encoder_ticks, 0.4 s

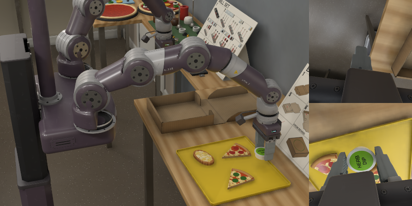R joints 13 63 3 60 0 52 -12, 596 -315 1006, 4 -1 -100, -2 -100 1, 53. L joints 20 29 21 91 0 40 -20, 458 332 1064, 0 0 -100, -1 -100 0, 0. Torso joints 833. Base. Camera -118 -1418 1896, 25 84 -49, 96 -30 -1
2199,2761,2084,2733,2047,2636,1912,53,2274,2374,2282,3078,2046,2505,1818,0,833,0,0,2048

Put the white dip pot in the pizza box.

2078,2653,2126,2851,2048,2606,2207,52,2274,2375,2282,3077,2046,2506,1819,0,833,0,0,2048
